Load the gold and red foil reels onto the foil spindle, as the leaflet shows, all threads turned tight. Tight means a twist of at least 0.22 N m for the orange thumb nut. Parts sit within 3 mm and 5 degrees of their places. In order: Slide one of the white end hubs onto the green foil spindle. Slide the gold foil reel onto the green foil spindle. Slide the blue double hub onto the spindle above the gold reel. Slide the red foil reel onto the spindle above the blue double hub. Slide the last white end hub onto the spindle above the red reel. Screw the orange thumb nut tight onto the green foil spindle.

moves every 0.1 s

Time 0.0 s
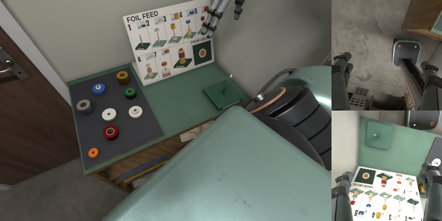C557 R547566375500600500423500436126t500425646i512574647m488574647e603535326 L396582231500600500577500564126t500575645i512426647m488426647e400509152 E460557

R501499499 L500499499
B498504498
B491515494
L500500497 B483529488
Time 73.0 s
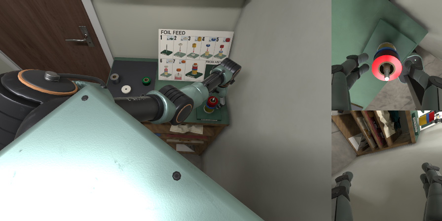C562 R554699226521552583538418542126t500425646i512574647m488574647e516600147 L565678361500600500543500410069t500543646i512458647m488458646e506602310 E539561

L499494499
L499485499
L496479500
L492477501
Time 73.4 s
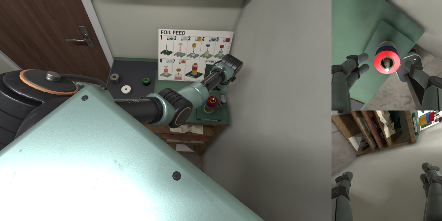C562 R554699226521552583538418542126t500425646i512574647m488574647e516600147 L564671362500600500543500410069t500543646i512458647m488458646e505604309 E539561

L481480504
L467485509500501500500
L455490513
L448495514500502500500
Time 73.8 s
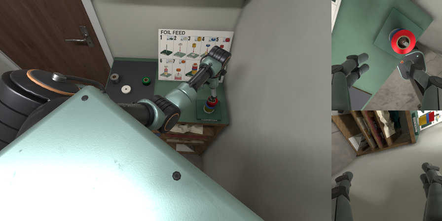C562 R554699226521552583538418542126t500425646i512574647m488574647e516600147 L549666366500600500542500409069t500544646i512458647m488458646e497611307 E539561

L446499514
L447501514500502501500
L446502515500502501500
L446503515499502500500
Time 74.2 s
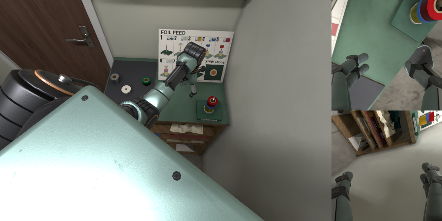C562 R554699226521552583538418542126t500425646i512574647m488574647e516600147 L526667372500600500539500408069t500544646i512458647m488458646e480618310 E539561

L446504514499502500500
L446505515500503500500
L447506514500503500500
L446506515500502500500
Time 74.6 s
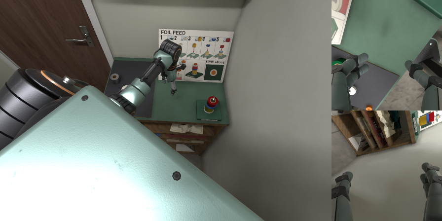C562 R554699226521552583538418542126t500425646i512574647m488574647e516600147 L504669379500600500536500407069t500544646i512458647m488458646e460619314 E539561

L447507514500502500500
L448507514500502500500
L447508514500502500500
L448509514500502500500
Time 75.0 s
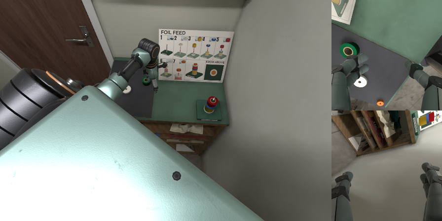C562 R554699226521552583538418542126t500425646i512574647m488574647e516600147 L481673386500600500533500406069t500544646i512458647m488458646e441615318 E539561

L447510514500503500500
L449510514
L448512514501502500500
L449514514501502500500
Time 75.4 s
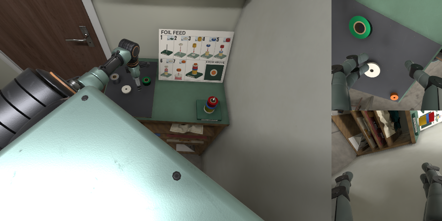C562 R554699226521552583538418542126t500425646i512574647m488574647e516600147 L459678392500600500530500404069t500544646i512458647m488458646e428608321 E539561

L451516513500502500500
L455519512
L466519509501501501500
L480517505501501501500
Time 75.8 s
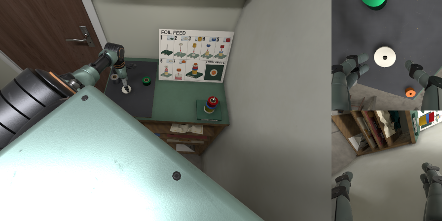C562 R555699226521552583538418542126t500425646i512574647m488574647e517600147 L442686397500600500528500404069t500544646i512458647m488458646e425604323 E539561

L492512502
L498505500
L500500499
hold
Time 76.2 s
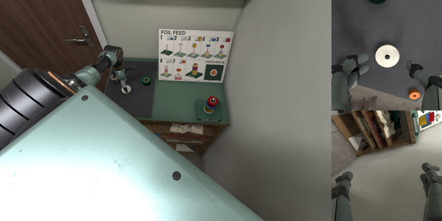C562 R554699226521552583538418542126t500425646i512574647m488574647e516600147 L440689397500600500528500404069t500544646i512458647m488458646e426604324 E539561

hold
hold
hold
L502498499
hold
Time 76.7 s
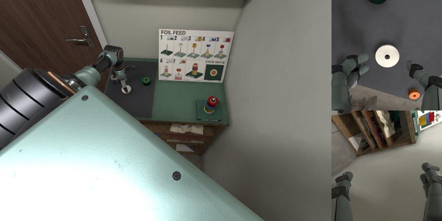C562 R554699226521552583538418542126t500425646i512574647m488574647e516600147 L441689398500600500528500404069t500544646i512458647m488458646e426604324 E539561

hold
hold
L501505499
L502511498
L502516498
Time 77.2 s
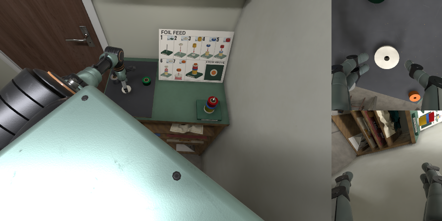C562 R555699226521552583538418542126t500425646i512574647m488574647e516600147 L441691397500600500527500404069t500544646i512458647m488458646e428605324 E539561

L501518498
L501516499
L501511499
L501505500
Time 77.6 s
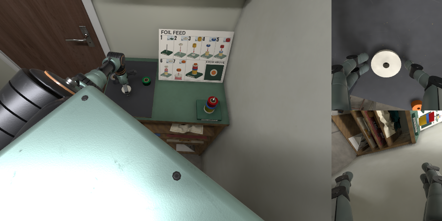C562 R554699226521552583538418542126t500425646i512574647m488574647e516600147 L441698397500600500528500404069t500544646i512458647m488458646e433606325 E539561

L500502499500500500500
hold
hold
Lt500496500i500504500m500504500
Lt500495500i500505500m500505500
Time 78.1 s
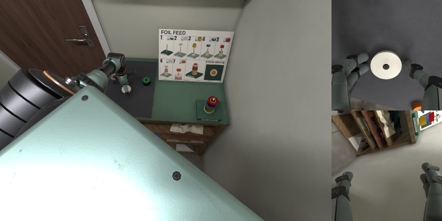C562 R554699226521552583538418542126t500425646i512574647m488574647e516600147 L441699397500600500528500404068t500543646i512458647m488458647e434607326 E539561

Li500505500m500505500
Lt500495500i500505500m500505500
Lt500495500i500505500m500505500
Lt500495500i500505500m500505500
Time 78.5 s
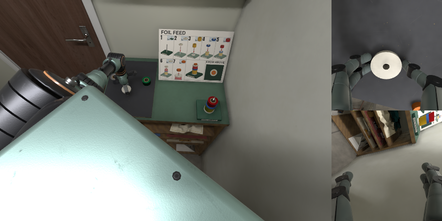C562 R554699226521552583538418542126t500425646i512574647m488574647e516600147 L441699397500600500528500404055t500537646i512464647m488464647e434607326 E539561

Lt500495500i500505500m500505500
Lt500494500i500505500m500505500
Lt500499500i500505500m500499500
Li500501500m500499500
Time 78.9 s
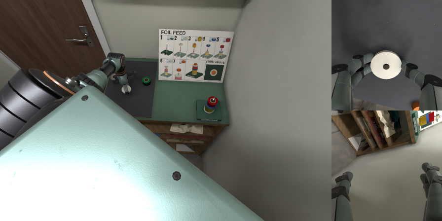C562 R554699226521552583538418542126t500425646i512574647m488574647e516600147 L441699397500600500528500404049t500534646i512469647m488466647e434607326 E539561

Lt500494498i500503499m500505499
Lt500488497i500507498m500509498
L501497499t500484496i500510498m500512498
L501489499i500510498
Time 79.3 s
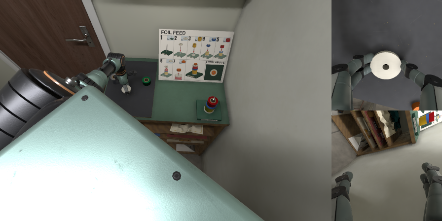C562 R554699226521552583538418542126t500425646i512574647m488574647e516600147 L441699397500600500528500404047t500532645i512469646m488467646e434607325 E539561

L502480499t500486497
L510473495i500510498
L521469492
L532468488500501500500
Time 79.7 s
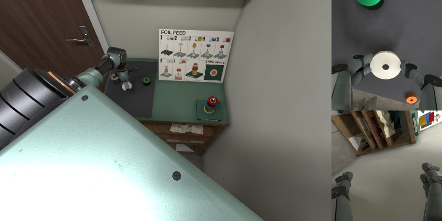C562 R555699226521552583538418542126t500425646i512574647m488574647e516600147 L446689396500600500527500404046t500532645i512469646m488467646e427606322 E539561

L540468486
L546471484500501499500
L548474484499501499500
L548477484499501500500
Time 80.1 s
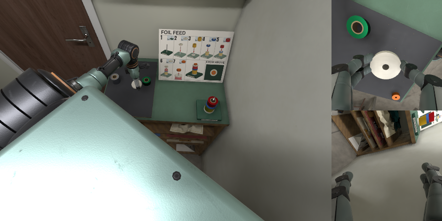C562 R554699226521552583538418542126t500425646i512574647m488574647e516600147 L464677389500600500526500403046t500532645i512469646m488467646e427608319 E539561

L548479484500501500500
L550480483500502500500
L551481483
L551483483
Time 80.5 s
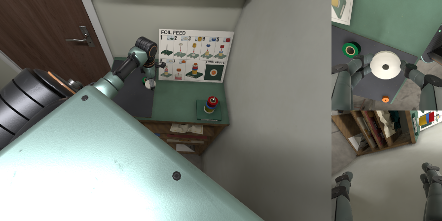C562 R554699226521552583538418542126t500425646i512574647m488574647e516600147 L485668382500600500524500403046t500532645i512469646m488467646e439615317 E539561

L551485483500501500500
L551486483500502500500
L551487482
L552489482500501500500
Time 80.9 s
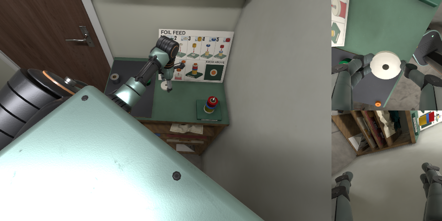C562 R554699226521552583538418542126t500425646i512574647m488574647e516600147 L506663375500600500522500402046t500531645i512469646m488467646e458620313 E539561

L552491482500501500500
L551492482500502500500
L552493482
L552494482500501500500
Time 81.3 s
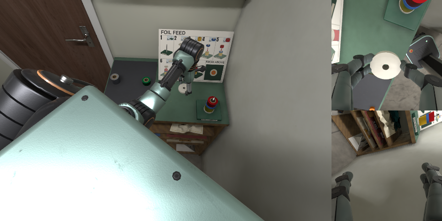C562 R554699226521552583538418542126t500425646i512574647m488574647e516600147 L528660368500600500520500402046t500532645i512469646m488467646e480619308 E539561

L551496483500501500500
L548499484
L542501485
L531502488
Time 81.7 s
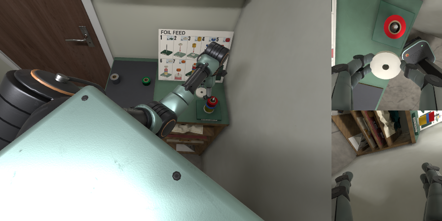C562 R554699226521552583538418542126t500425646i512574647m488574647e516600147 L549659361500600500519500402046t500532645i512469646m488467646e496614303 E539561

L520503492500501499500
L509502497
hold
hold
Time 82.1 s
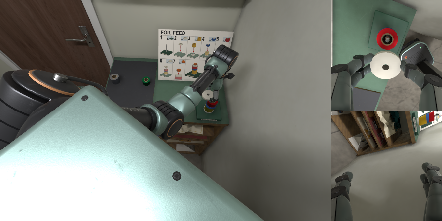C562 R554699226521552583538418542126t500425646i512574647m488574647e516600147 L555660359500600500518500402046t500532645i512469646m488467646e499612303 E539561

hold
L499499499
hold
L498499499
hold
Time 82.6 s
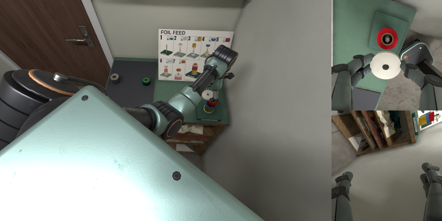C562 R554699226521552583538418542126t500425646i512574647m488574647e516600147 L554660359500600500519500402046t500532645i512469646m488467646e499612302 E539561

hold
hold
L507499500
L516500502
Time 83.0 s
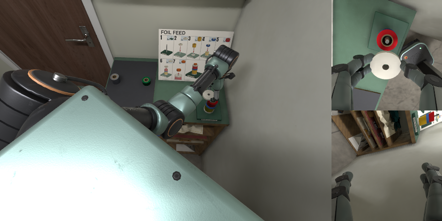C562 R554699226521552583538418542126t500425646i512574647m488574647e516600147 L557660359501600500519500402046t500532645i512469646m488467646e500611303 E539561

L522501503500500501500
L522503503
L515506502
L507510501
